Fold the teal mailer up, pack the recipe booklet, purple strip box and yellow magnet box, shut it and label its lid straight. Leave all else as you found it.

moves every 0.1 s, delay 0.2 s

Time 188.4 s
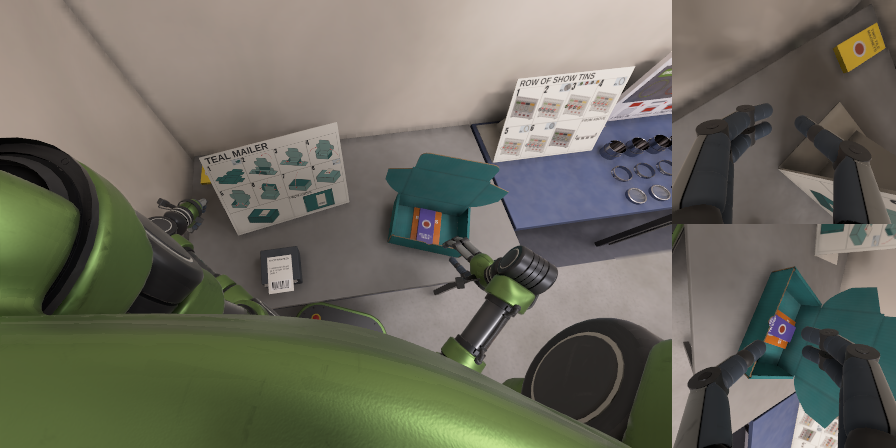C567 R583684305469571563468429563039t500471645i512527647m488527646e544650215 L389706342477591536549479585023t500520645i512480646m488480646e460652254

L499502500t500496499i500504499m500503499
Lt500491496i500508497m500507497
Lt500498499i500502499m500502499
L500500501t500496499i500504499m500504499
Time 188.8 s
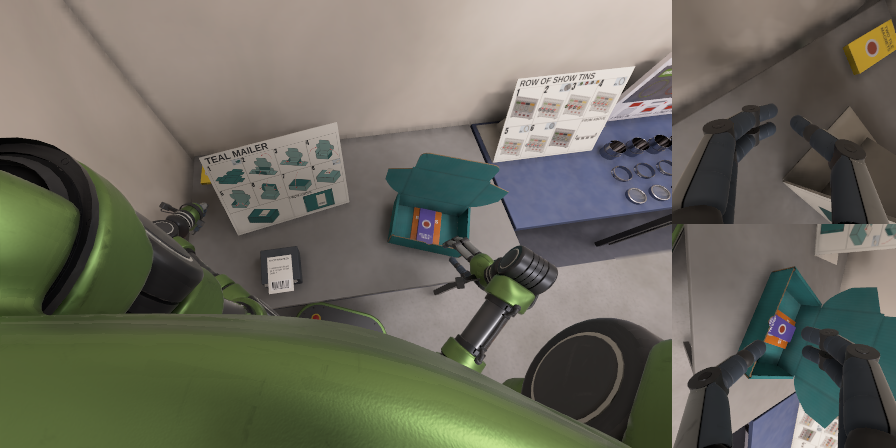C567 R583684305469571563468429563039t500471645i512527647m488527646e544650215 L387710343477591536549479585013t500515645i512485646m488485646e459652255

L497501513t500505503i500497502m500498502
L493503526t500504502
L490504537i500497501
L488504542
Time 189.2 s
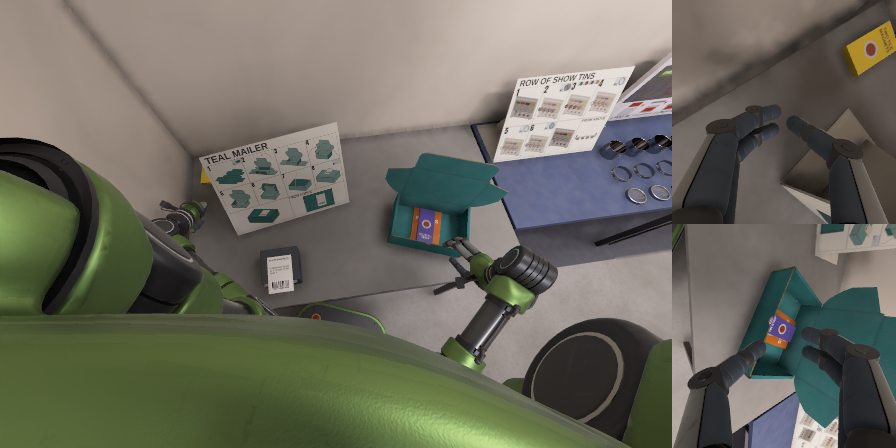C567 R583684305469571563468429563039t500471645i512527647m488527646e543650215 L386710345477591536549479585008t500513645i512488646m488487646e458653256

L489504545m500499500
L490504545
L491503545
L491503545
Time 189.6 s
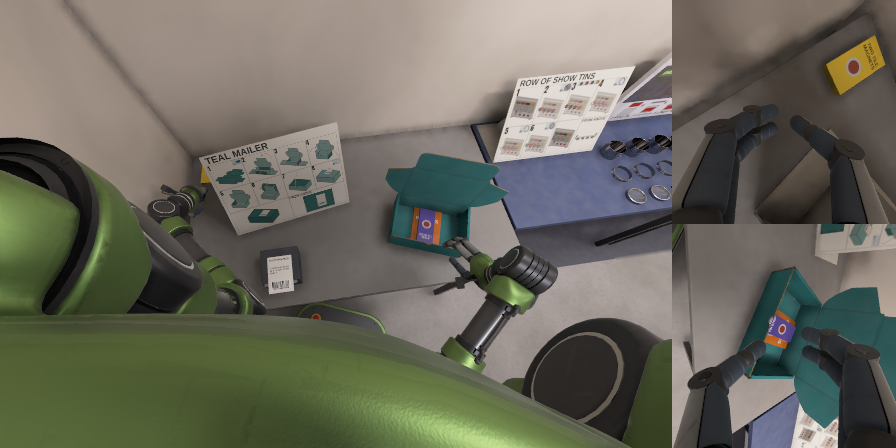C567 R583684305469571563468429563039t500471645i512527647m488527646e544650215 L383712360477591535549479585013t500515645i512486646m488486647e448653264

L492502545
L494502544
L495502542
L496502540
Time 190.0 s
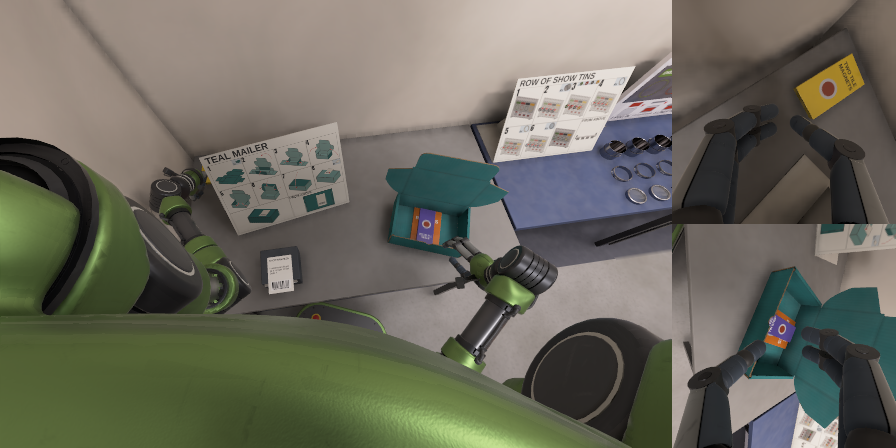C567 R583684305469571563468429563039t500471645i512527647m488527646e544650215 L379714376477591535548479585013t500515645i512486646m488485647e439651275

L498502537
L500503533
L501504529
L501505525
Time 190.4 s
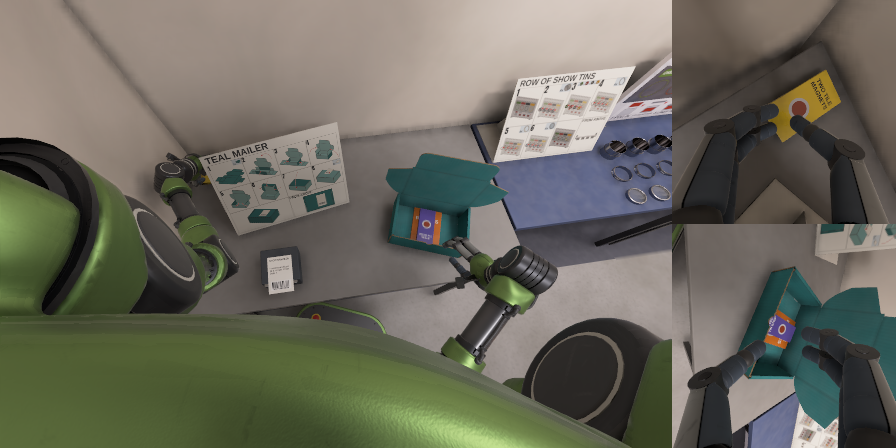C567 R583684305469571563468429563039t500471645i512527647m488527646e544650214 L378715391477591535549479585013t500515645i512486646m488485647e432647287

L501506518
L500508509
L500509502
L501509499
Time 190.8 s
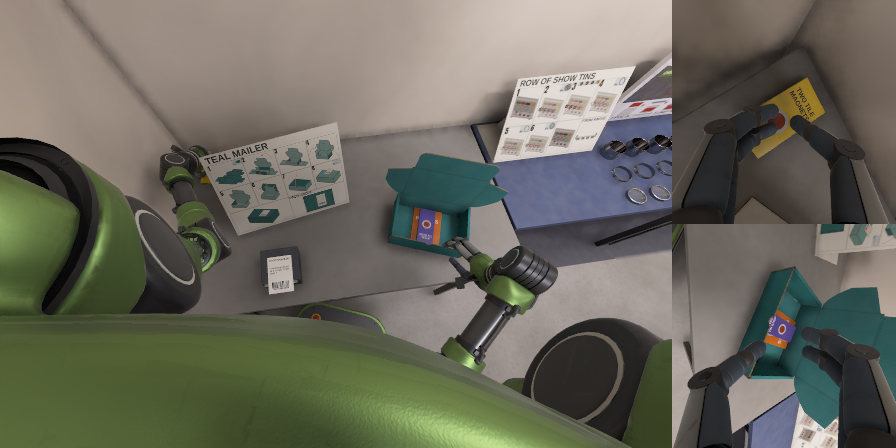C567 R583684305469571563468429563039t500471645i512527647m488527646e544649214 L378718399477591535549479585013t500515645i512486646m488485647e428642296

hold
L501503499
hold
Lm500498502
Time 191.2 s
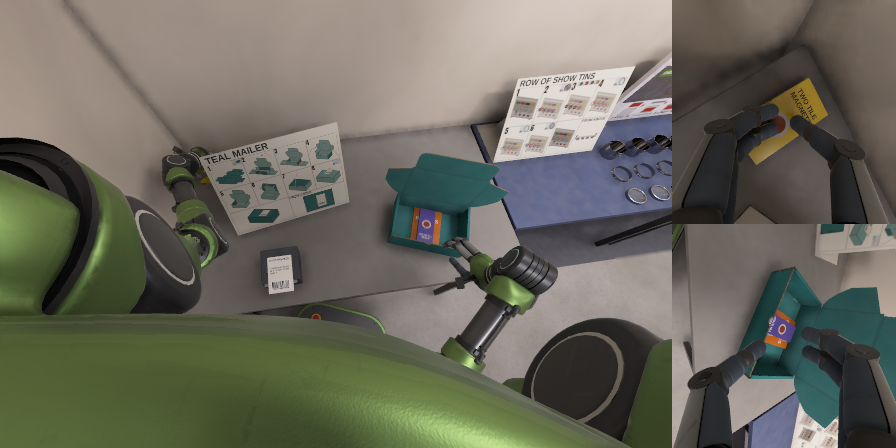C567 R583684305469571563468429563039t500471645i512527647m488527646e543650215 L378720400477590536549479585012t500515645i512486646m488487645e426641298

hold
L501502498m500497502
L501502492m500496502
L502503485m500495502
L502502478m500494503
L502502472m500492503
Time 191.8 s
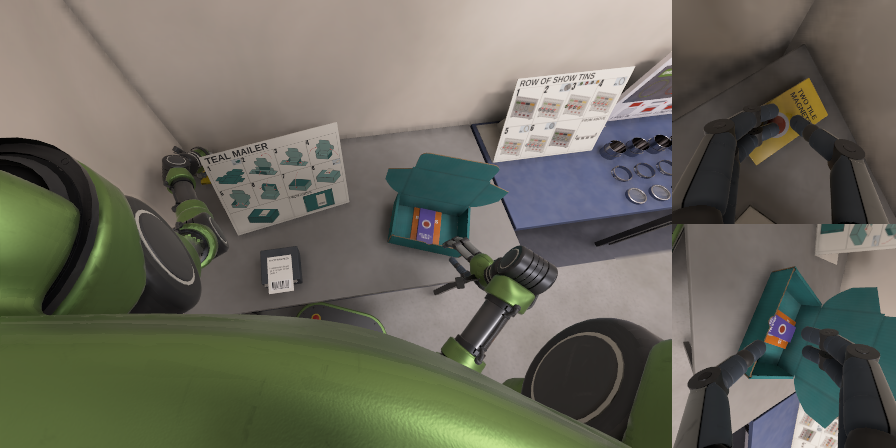C567 R583684305469571563468429563039t500471645i512527647m488527646e544650215 L377720400477590536549479585011t500515645i512486646m488488645e426641298

L502502468m500491504
L502502465m500490504
L503502463m500489504
L504503462m500489504
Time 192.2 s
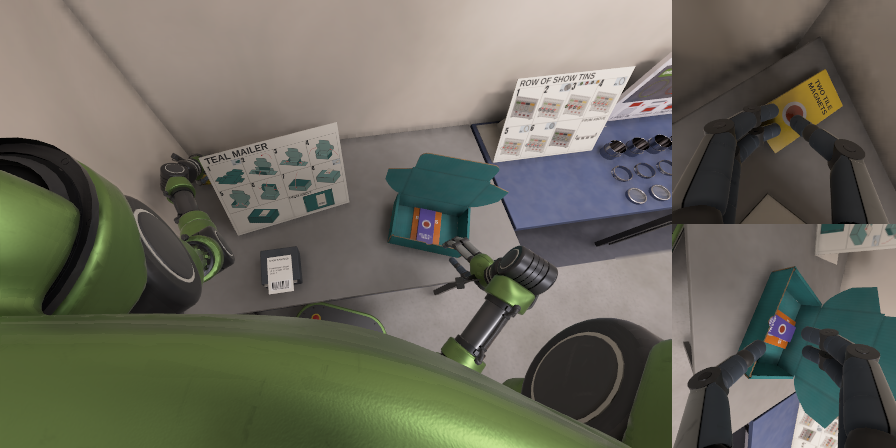C567 R583684305469571563468429563039t500471645i512527647m488527646e543650214 L378720392477590536549479585011t500515645i512486646m488490645e430645290

L504500463m500501499
L505499463m500505498
L507498463
L508499464
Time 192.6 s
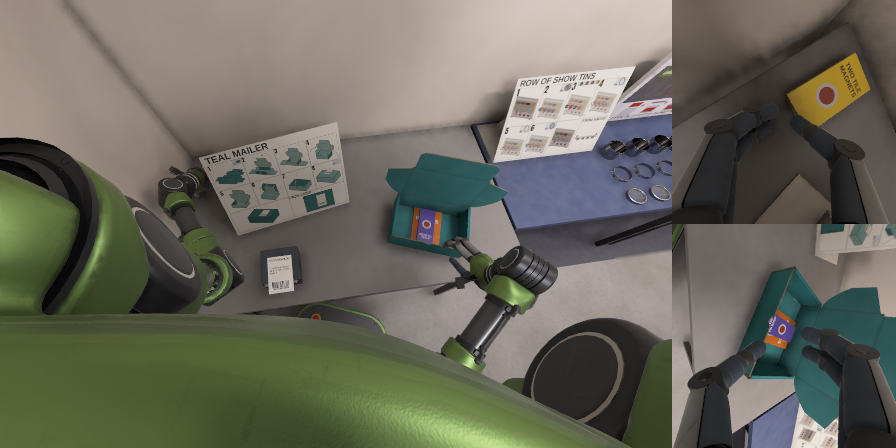C567 R583684305469571563468430564039t500471645i512527647m488527646e544650214 L379721379477591536549479585016t500515645i512486646m488480649e436649280

L508499464
L509500465
L509499466
L510500466
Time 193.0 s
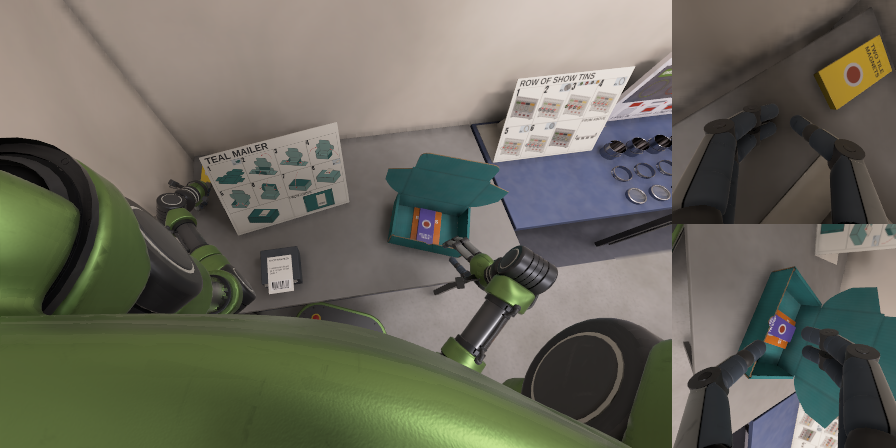C567 R583684305469571563468429563039t500471645i512527647m488527646e544650215 L382721367477590536549479585013t500515645i512486646m488485647e442652270

L510499467
L510500467
L510500468
L510500470
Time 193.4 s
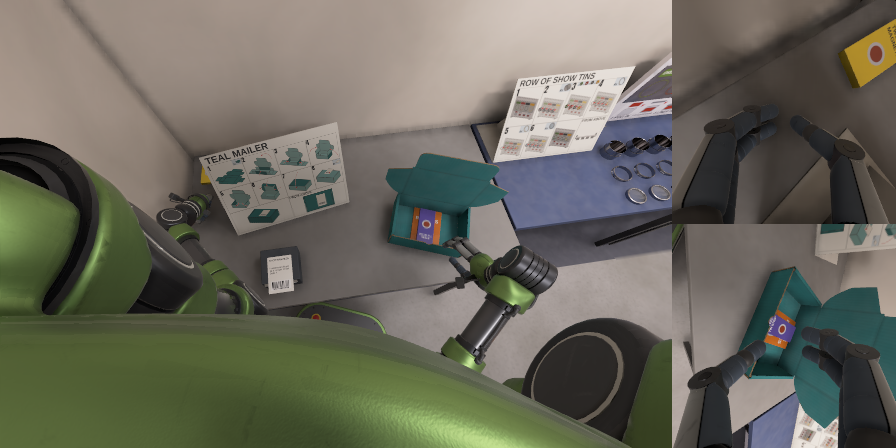C567 R583684305469571563468429563039t500471645i512527647m488527646e544650215 L385721355477590536549479585013t500515645i512486646m488485647e450653262

L507500480
L503499490
hold
hold
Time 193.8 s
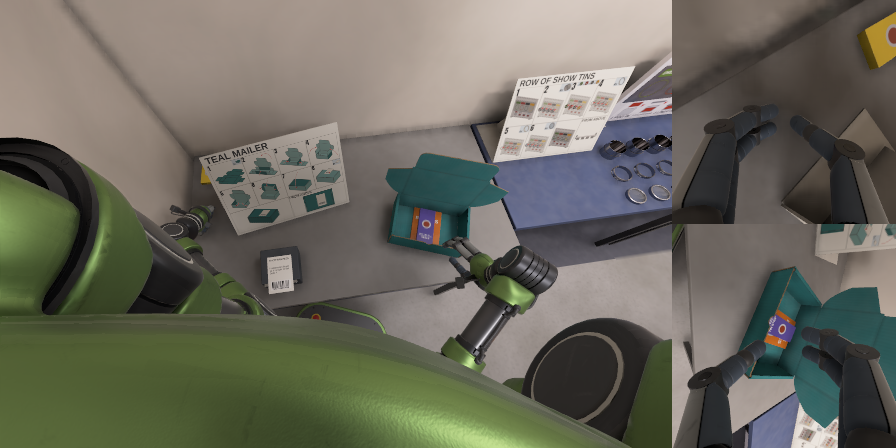C567 R583684305469571563468429563039t500471645i512527647m488527646e543650215 L388721345477590536549479585013t500515645i512486646m488485647e457653256

hold
L504489492t500509500i500491500m500492499
L507477486500503502500t500517500i500483500m500484499
L508465485498511508500t500524500i500476500m500476500
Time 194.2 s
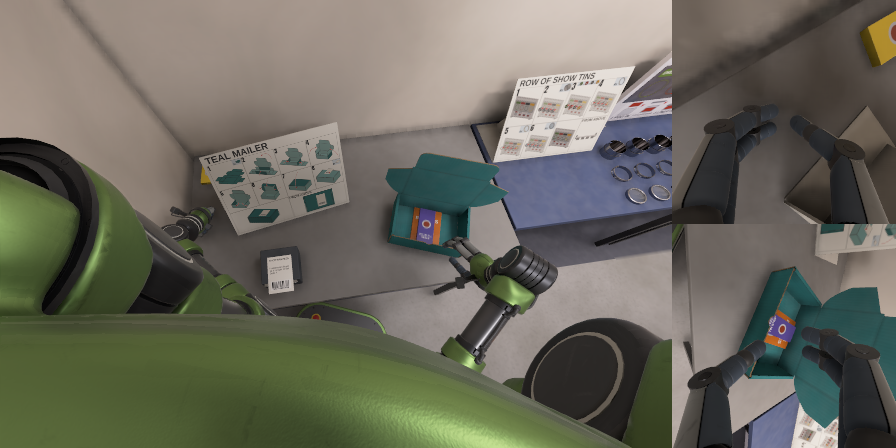C567 R583684305469571563468429563039t500471645i512527647m488527646e544650215 L388721344477591536549479585013t500515645i512486646m488485647e457653256

L506458490497520515500t500527500i500473500m500473500
L503455495495528521500t500521500i500479500m500479500
L501457499495532523500
L500466500495529521500
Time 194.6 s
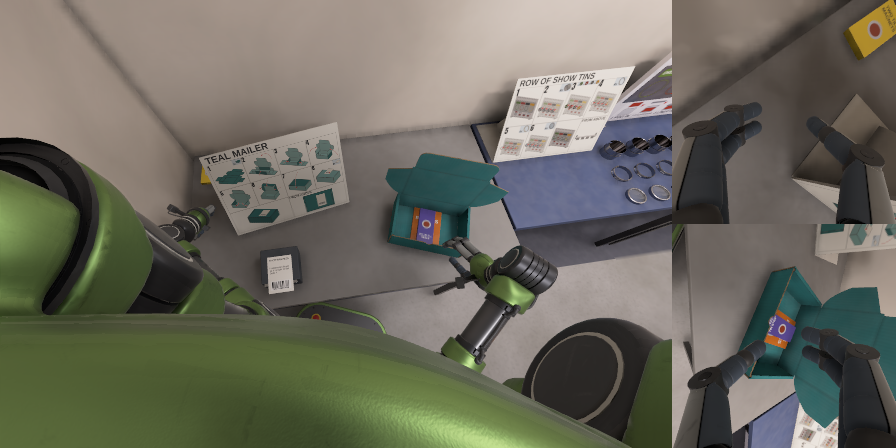C567 R583684305469571563468429563039t500471645i512527647m488527646e543650215 L390710340473589537559485579058t500538646i512464647m488463647e462652253

L500475501495525518500
L500480500496523517500
L499481500496524517500m500499500
L500483500496524517500
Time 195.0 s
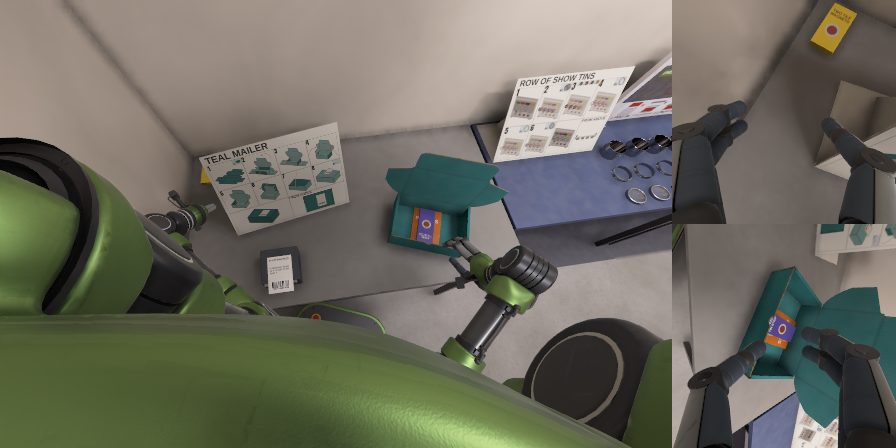C567 R583684305469571563468429563039t500471645i512527647m488527646e544650215 L391697340465583543584508553082t500551646i512451647m488451647e462652252

L500484501496523517500
L500487500496523517500
L499488500496523517500
L499489500496524517500
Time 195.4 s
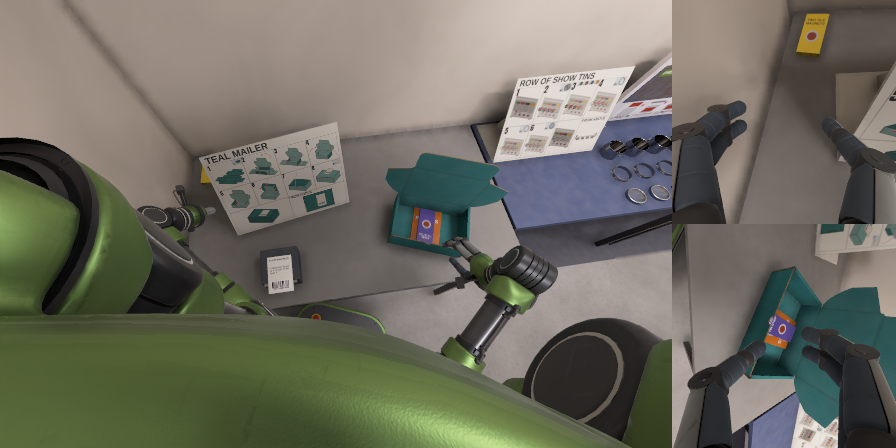C567 R583684305469571563468429563039t500471645i512527647m488527646e543650215 L390691341461578550592529526083t500551646i512451647m488451647e461652253

L499489500496524518500
L500491500496523517500
L500493500496522516500
L499494500496523517500
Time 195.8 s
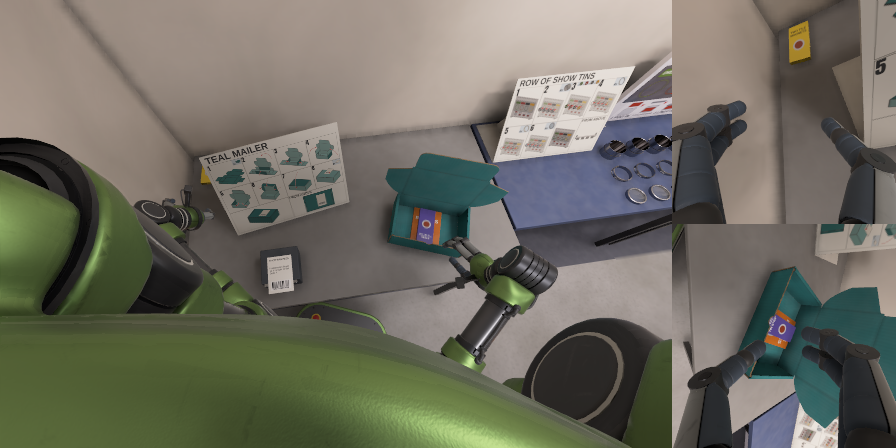C567 R583684305469571563468429563039t500471645i512527647m488527646e543650215 L390687341461572558587549498083t500551646i512451647m488451647e460652253

L499494500496525519500
L499496500496524518500
L500497500496522516500
L499498500496522517500
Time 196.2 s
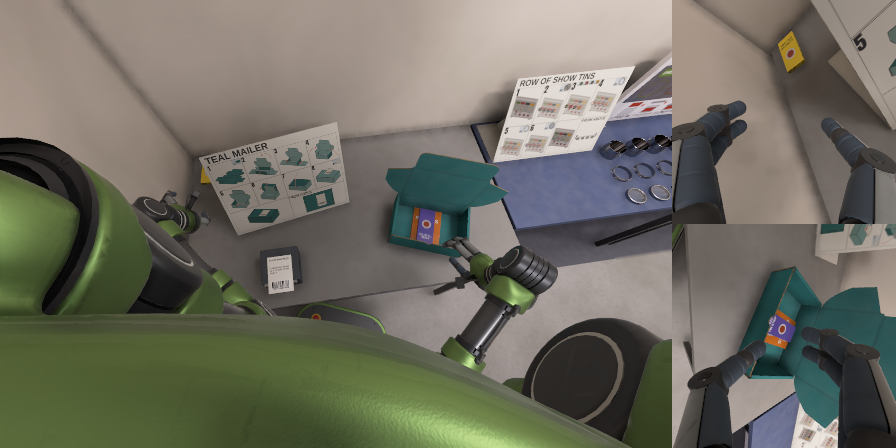C567 R583684305469571563468429563039t500471645i512527647m488527646e543650215 L390685341464566565570566472083t500551646i512451647m488451647e460652253

L499499500496524519500
L499501500496524518500
L499502500496523517500
L499503500496523517500
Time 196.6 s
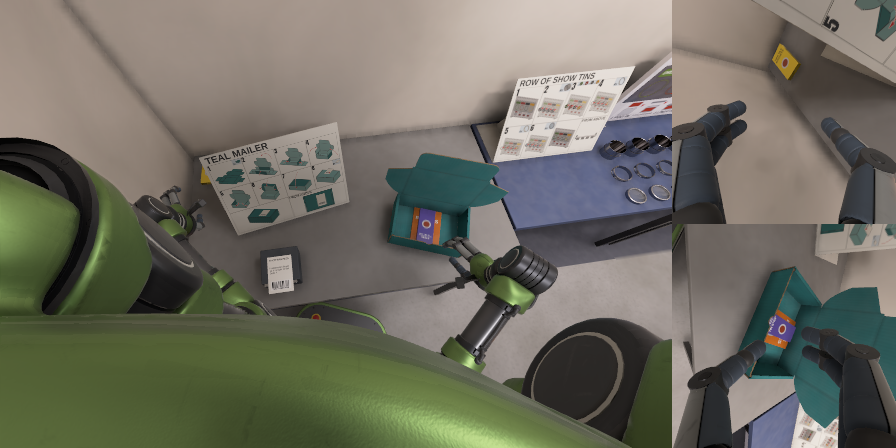C567 R583684305469571563468429563039t500471645i512527647m488527646e543650215 L390684342470563572544576452083t500551646i512451647m488451647e460652252

L499504500496524517500
L499506500496524518500
L499507500496523518500
L499508500497522517500
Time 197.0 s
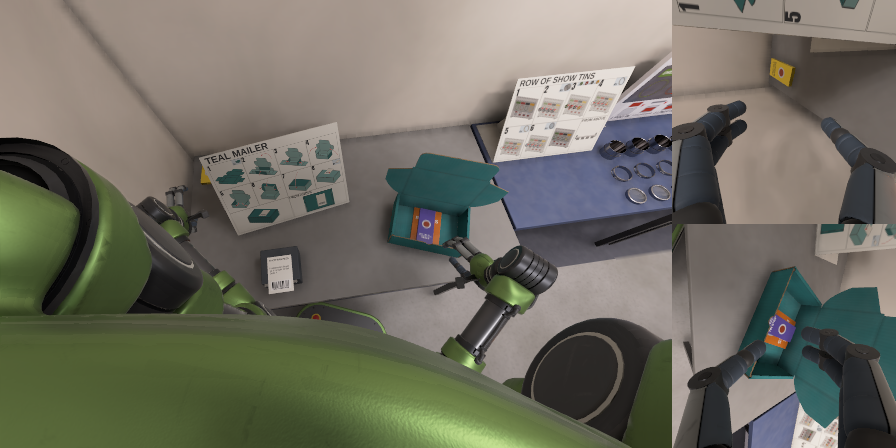C567 R583684305469571563468429563039t500471645i512527647m488527646e543650215 L389685342479561577511579440083t500551646i512451647m488451647e461652252

L499508500497522516500
L499510500496524518500
L499512500496525519500
L499513500496523518500
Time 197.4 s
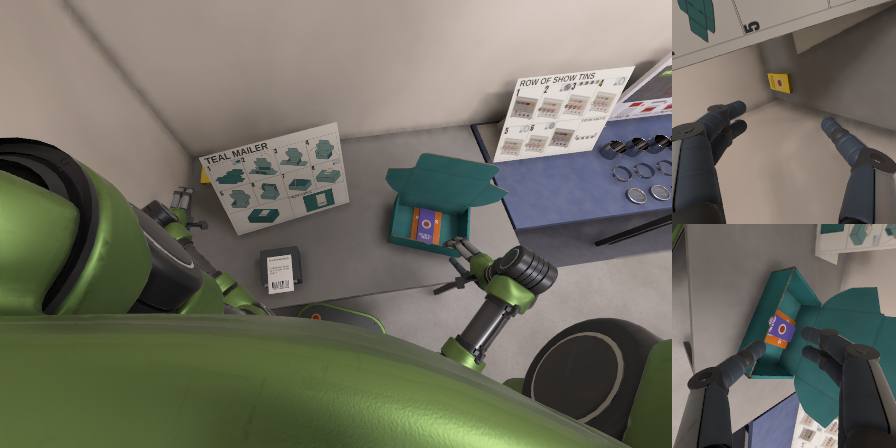C567 R583684305469571563468429563039t500471645i512527647m488527646e543650215 L389688343488561579477575439083t500551646i512451647m488451647e462652251

L499513500497521516500
L499516501496524518500
L499521501495529522500
L498531502494536527500
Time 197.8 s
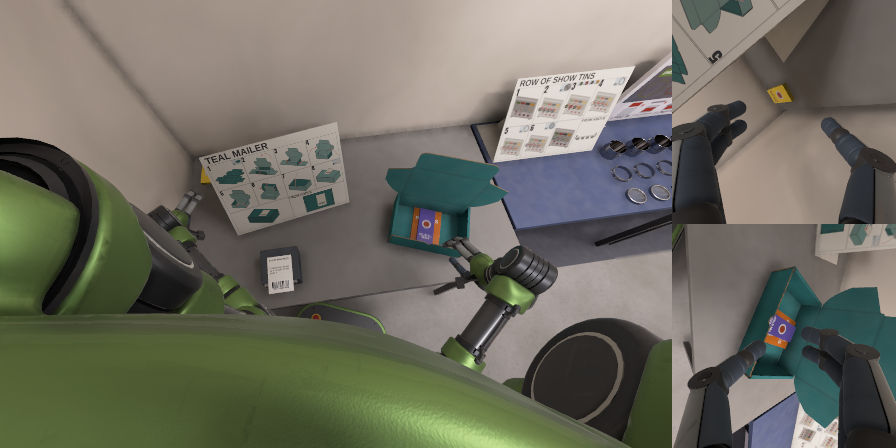C567 R583684305469571563468429563039t500471645i512527647m488527646e543650215 L389692343498563578445564447083t500551646i512451647m488451647e463652250

L498539502494540530500
L498547504494541531500
L497550507494537529500
L495540518496527521500
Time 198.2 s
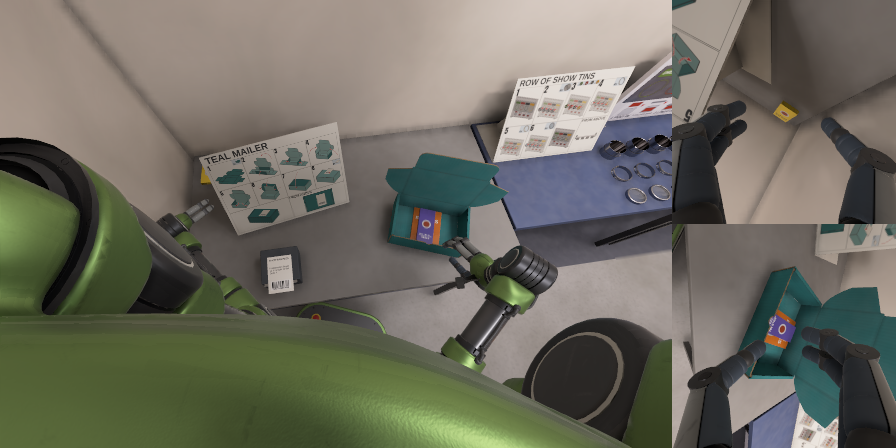C567 R583684305469571563468429563039t500471645i512527647m488527646e543650215 L389702344509569572412539474083t500551646i512451647m488451647e462652251

L492526531498516512500
L490512542499507506500
L490506546
L490503546
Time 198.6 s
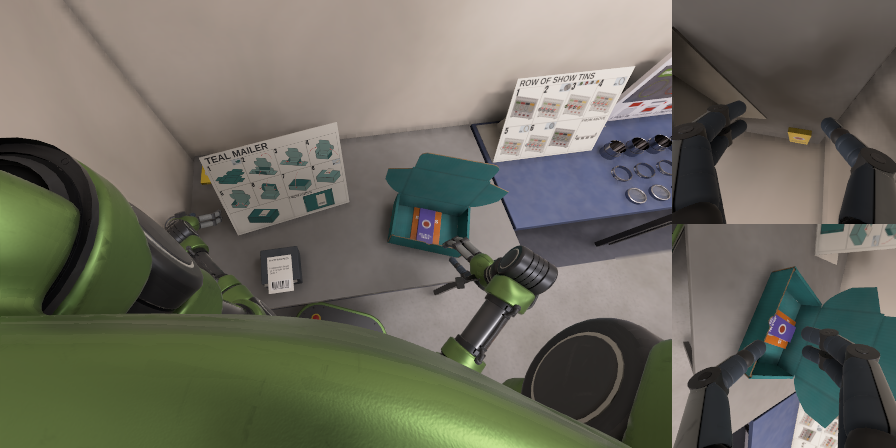C567 R583684305469571563468429563039t500471645i512527647m488527646e543650215 L387717350514576563401512507083t500551646i512451647m488451647e457653255

L491502545
L491501543
L492501542
L492500540
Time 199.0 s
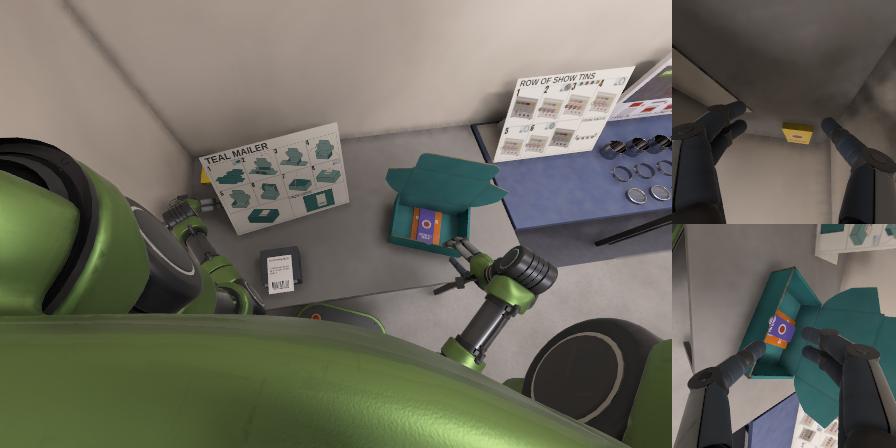C567 R583684305469571563468429563039t500471645i512527647m488527646e544650215 L384719366514577562401510509083t500551646i512451647m488451647e447653266

L493500538
L494500534
L495500531
L495499528
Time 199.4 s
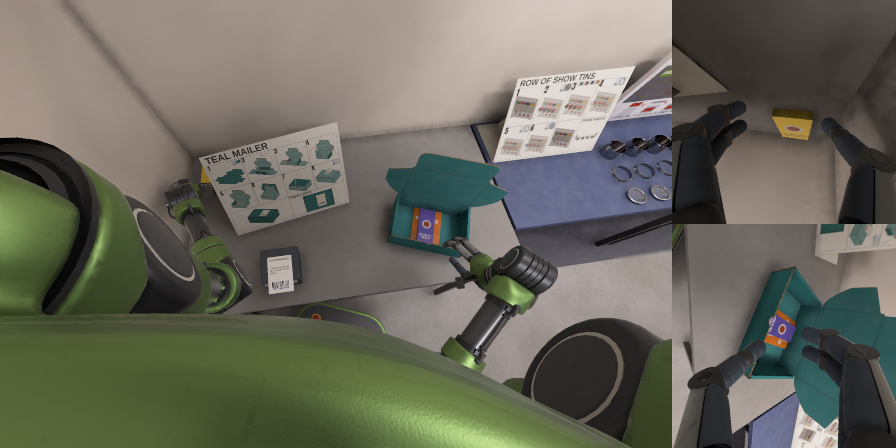C567 R583684305469571563468429563039t500471645i512527647m488527646e544650215 L381720381514577562401510509083t500551646i512451647m488451647e439650277

L496499525
L497499517
hold
hold
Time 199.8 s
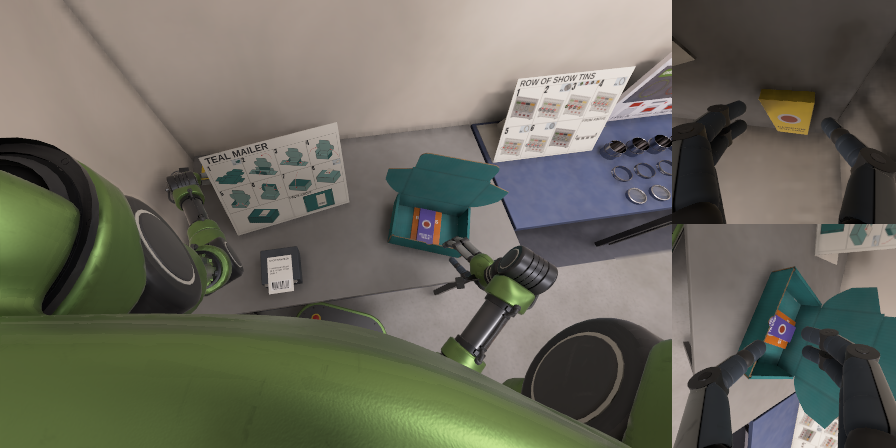C567 R583684305469571563468429563039t500471645i512527647m488527646e544650214 L379720391514577562401510509083t500551646i512451647m488451647e434647287

hold
hold
hold
hold
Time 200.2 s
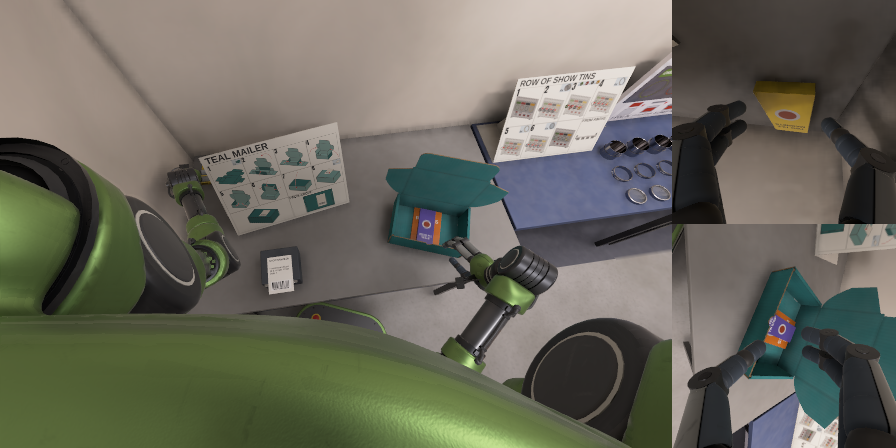C567 R583684305469571563468429563039t500471645i512527647m488527646e544649214 L378721394514577562401510509083t500551646i512451647m488451647e433646289

L501498498
hold
hold
hold
L500503500t500496500i500504500m500504500
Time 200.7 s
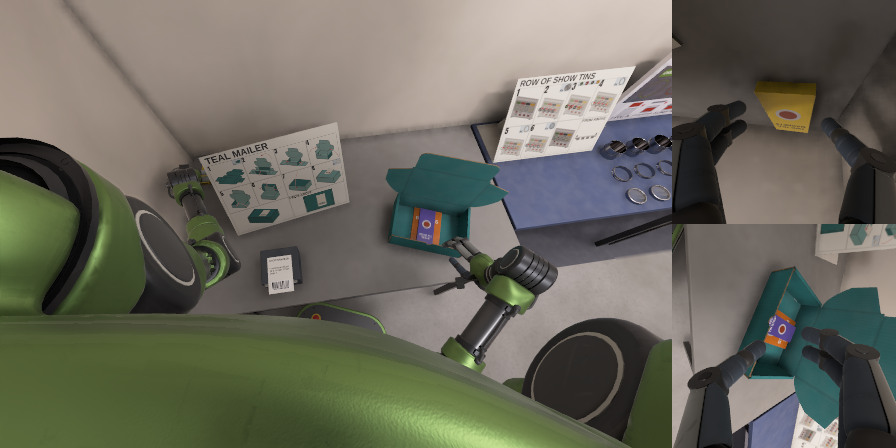C567 R583684305469571563468429563039t500471645i512527647m488527646e544650214 L379720393514577562401510509083t500551646i512451647m488451647e433646289

L500507501t500488500i500512500m500512500
L500509502m500512500
L500509502t500489500i500512500m500512500
L500507500t500488500i500512500m500512500
Lt500498500i500501500m500501500
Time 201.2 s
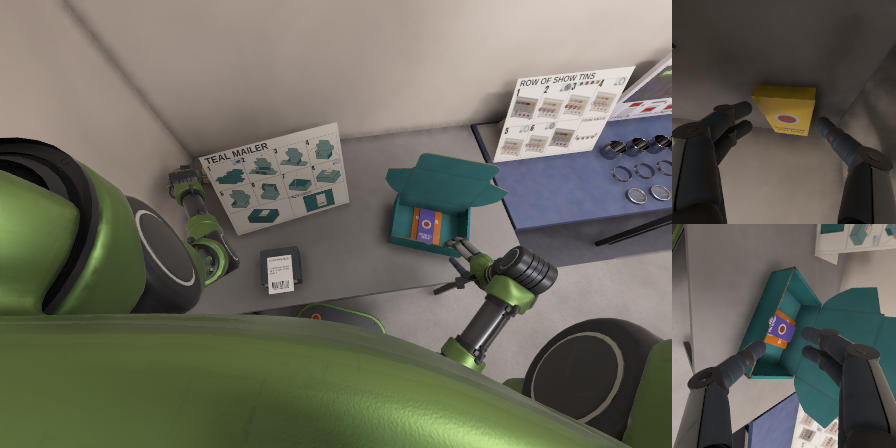C567 R583684305469571563468429563039t500471645i512527647m488527646e544650214 L378722394514577562401510509066t500542646i512459647m488459647e432646290

Lt500494499i500505499m500502499
Lt500489498i500510498m500505499
Lt500485496i500513497m500509498
Lt500486497i500513498
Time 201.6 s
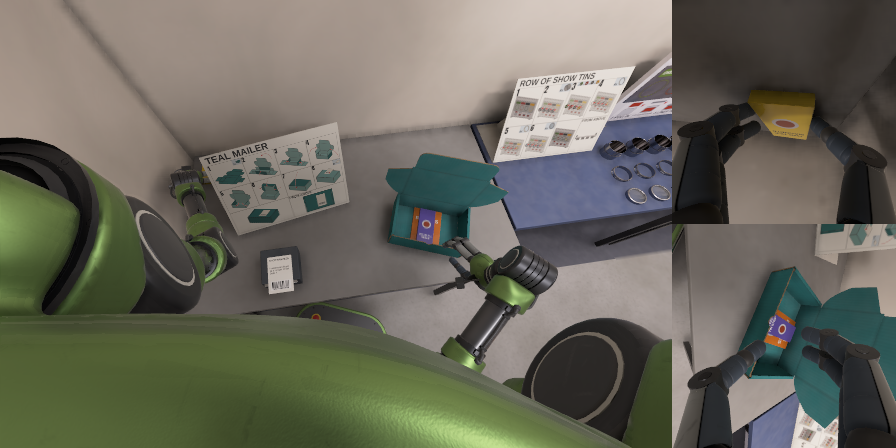C567 R583684305469571563468429563039t500471645i512527647m488527646e543650215 L378724395513577563401510509056t500537646i512463647m488466647e431645292

Lt500485497i500517497m500508499
Li500519497
hold
Li500520497
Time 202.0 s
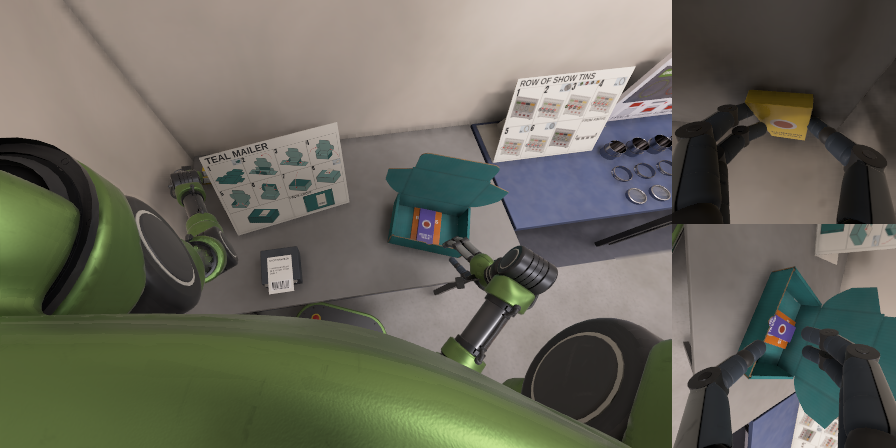C567 R583684305469571563468429563039t500471645i512527647m488527646e544650214 L378724395514577563401510509049t500534645i512462646m488475645e431645291

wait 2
L502499492
L503499485
L504499478
L505499474
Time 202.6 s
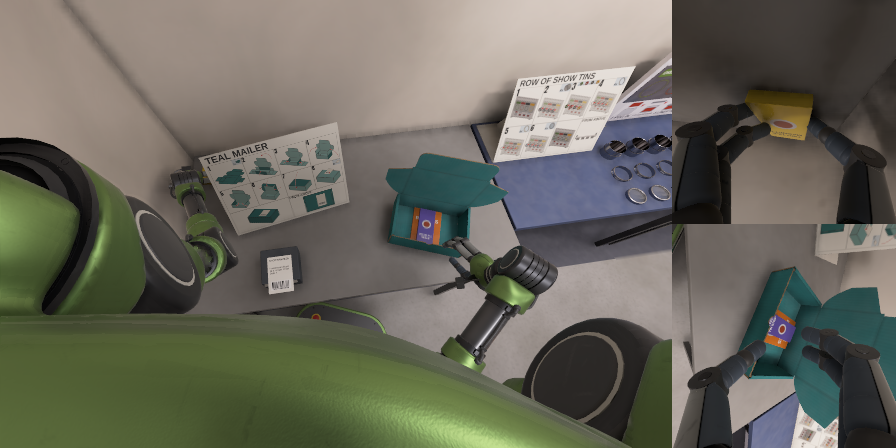C567 R583684305469571563468429563039t500471645i512527647m488527646e544650214 L378724394514577562401510509046t500534645i512462646m488478645e432645291

L506499470
L506499467
L507499464
L507499463
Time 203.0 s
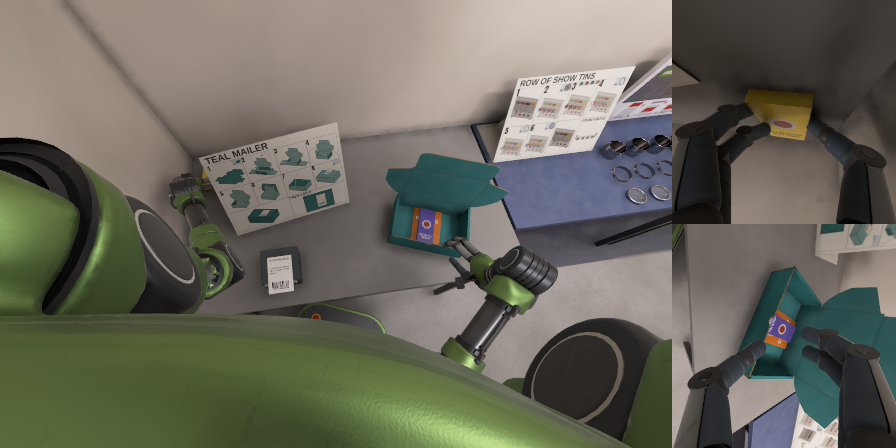C567 R583684305469571563468429563039t500471645i512527647m488527646e544650214 L380724386514577562401510509046t500533645i512462647m488478645e436649283

L508499462
L508499462
L509499462
L509499462
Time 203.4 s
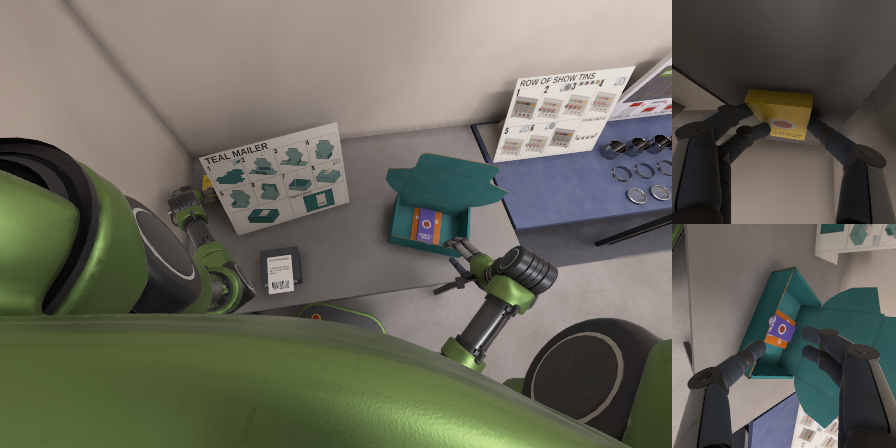C567 R583684305469571563468429564039t500471645i512527647m488527646e544650215 L382724373514577562401510509046t500533645i512462647m488478645e442652272

L509499462
L508499463
L508499464
L508500464
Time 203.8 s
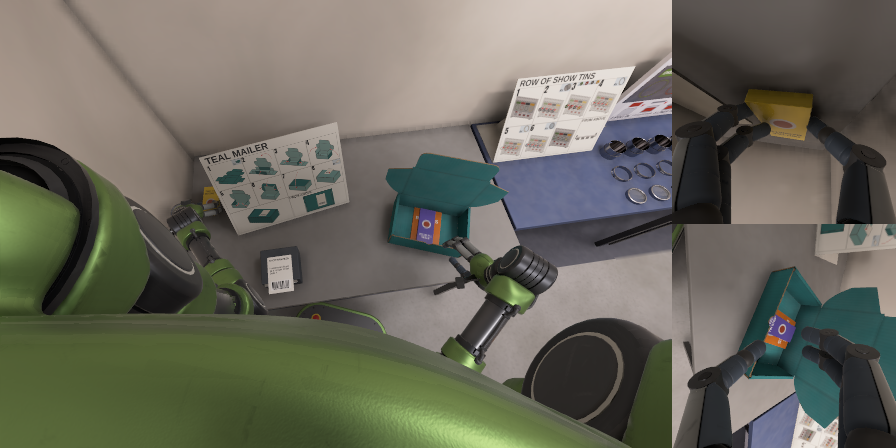C567 R583684305469571563468429563039t500471645i512527647m488527646e544650215 L385724360514577562401510509046t500533645i512462647m488478645e450653262

L509500464
L508500464
L508499466
L507499469
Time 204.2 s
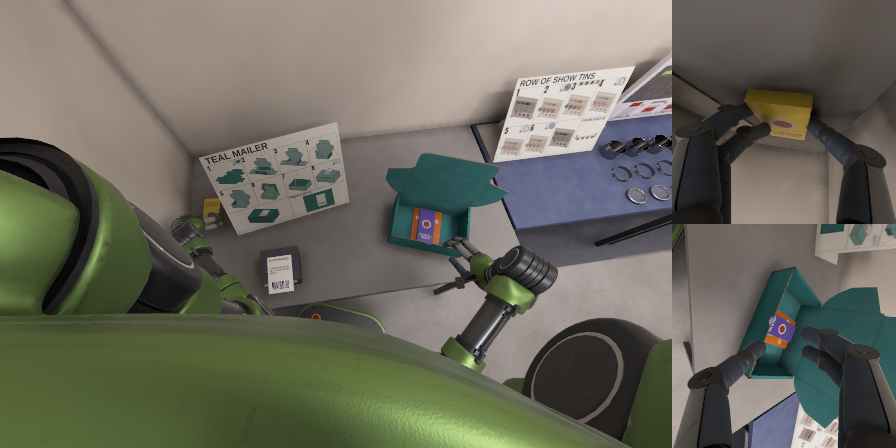C567 R583684305469571563468429563039t500471645i512527647m488527646e544650215 L388724347514577562401510509046t500533645i512462647m488478645e458653255

L505499478
L503500489
hold
hold
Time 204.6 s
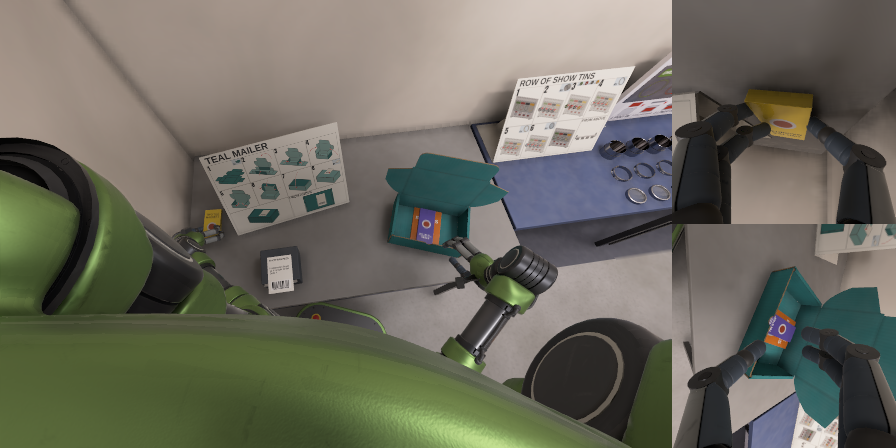C567 R583684305469571563468429563039t500471645i512527647m488527646e543650215 L390724337514577562401510509046t500533645i512462647m488478645e465651250

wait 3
Lt500493499i500510499
Lt500501500i500501500
Lt500502500i500499500m500498500
Lt500503500i500498500m500497500
